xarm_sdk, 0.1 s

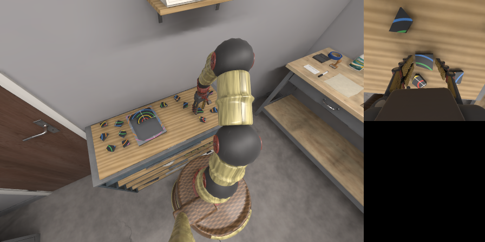R 518 -223 44, 0 0 -100, 14 -99 0, 66. Base. Camera 38 159 870, 46 -23 -86, -44 -90 0
arm.set_servo_cartesian([518.5, -223.3, 43.9, -180.0, -0.1, 8.1])
arm.set_gripper_position(425)
base.move(0.0, 0.0, 0.0)

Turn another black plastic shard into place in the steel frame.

arm.set_servo_cartesian([518.5, -223.8, 42.4, -180.0, 0.0, 8.2])
arm.set_gripper_position(303)
base.move(0.0, -0.1, 0.0)
